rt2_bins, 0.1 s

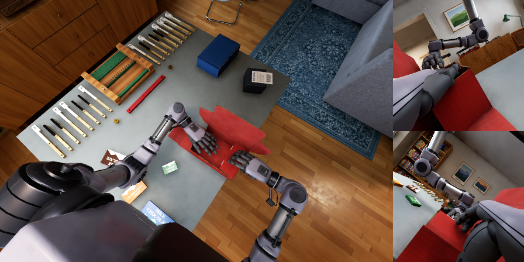R 359 -94 835, 2 58 -82, 2 82 58, 75, tips 15 3 125, 25 97 126, 5 90 125, -15 91 122, -37 91 108. L 350 104 768, -23 -47 -85, 7 87 -49, 30, tips 55 -103 75, 30 -143 97, 5 -153 102, -20 -145 97, -44 -122 86. Base. Camera 204 29 1522, 26 17 -95, 55 -84 0

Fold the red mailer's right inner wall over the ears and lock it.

0 128 128 127 127 128 128 139 128 133 127 128 125 128 128 127 128 128 128 128 128 128 128 128 128 129 128 129 128 173 128 128 128 128 128 128 128 128 128 128 128 128 128 127 127 128 128 128
